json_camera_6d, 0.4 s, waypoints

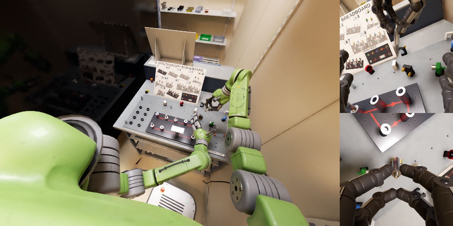R 266 -39 746, -29 52 81, -60 -76 27, 7, tips 18 -11 146, 18 12 147, -18 6 144, -18 -6 144. L 205 57 693, 27 -62 73, 84 53 13, 126, tips 18 71 147, 18 -73 147, -18 -72 147, -18 73 147. Base. Camera 761, 0 -61 -79
{"right": {"position": [0.266, -0.039, 0.746], "rotation": [-0.745, 0.405, -0.529, -0.599, -0.755, 0.266], "gripper": 0.007, "thumb": [0.018, -0.011, 0.146], "index": [0.018, 0.012, 0.147], "middle": [-0.018, 0.006, 0.144], "ring": [-0.018, -0.006, 0.144]}, "left": {"position": [0.205, 0.057, 0.693], "rotation": [0.471, -0.578, -0.666, 0.838, 0.528, 0.134], "gripper": 0.126, "thumb": [0.018, 0.071, 0.147], "index": [0.018, -0.073, 0.147], "middle": [-0.018, -0.072, 0.147], "ring": [-0.018, 0.073, 0.147]}, "base": [0.000, 0.000, 0.000]}

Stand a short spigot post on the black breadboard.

{"right": {"position": [0.266, -0.039, 0.746], "rotation": [-0.745, 0.405, -0.529, -0.599, -0.756, 0.265], "gripper": 0.000, "thumb": [0.018, -0.002, 0.142], "index": [0.018, -0.003, 0.140], "middle": [-0.018, -0.002, 0.141], "ring": [-0.018, 0.002, 0.141]}, "left": {"position": [0.205, 0.052, 0.696], "rotation": [0.455, -0.615, -0.644, 0.848, 0.519, 0.104], "gripper": 0.126, "thumb": [0.018, 0.074, 0.147], "index": [0.018, -0.073, 0.147], "middle": [-0.018, -0.074, 0.147], "ring": [-0.018, 0.073, 0.147]}, "base": [0.000, 0.000, 0.000]}
